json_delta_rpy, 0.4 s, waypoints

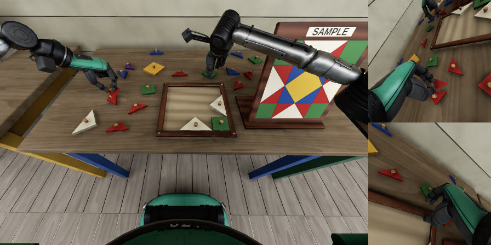R 644 -110 76, -1 0 -100, 98 -20 -2, 28, tips 15 25 124, 24 68 126, 6 68 125, -10 41 66, -22 39 59. L 542 286 85, 1 0 -100, -64 77 0, 6, tips 15 -35 124, 24 -56 125, 6 -55 125, -10 -41 59, -22 -41 54. Base. Head 0 44. Camera 171 0 404, 55 0 -83, 0 -100 0

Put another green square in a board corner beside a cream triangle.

{"right": {"position": {"x": 85.5, "y": -21.1, "z": -14.7}, "rotation": {"roll": -0.6, "pitch": -0.8, "yaw": -25.4}, "thumb": {"thumb_x": 0.0, "thumb_y": -0.6, "thumb_z": 0.0}, "middle": {"middle_x": 0.0, "middle_y": 1.7, "middle_z": 0.0}, "ring": {"ring_x": -0.1, "ring_y": 0.0, "ring_z": -0.6}, "little": {"little_x": 0.3, "little_y": 0.0, "little_z": -0.3}}, "left": {"position": {"x": -41.8, "y": -133.7, "z": -0.4}, "rotation": {"roll": -0.3, "pitch": 0.3, "yaw": 2.7}, "grip": 0.00, "thumb": {"thumb_x": 0.2, "thumb_y": -6.0, "thumb_z": -1.8}, "index": {"index_x": -0.9, "index_y": 3.5, "index_z": -1.0}, "middle": {"middle_x": -0.1, "middle_y": 3.0, "middle_z": -1.2}, "ring": {"ring_x": 0.1, "ring_y": -0.9, "ring_z": -1.9}, "little": {"little_x": 0.4, "little_y": -0.3, "little_z": -0.7}}, "base": {"forward": -0.2, "left": 0.3, "turn_left": 0.0}}
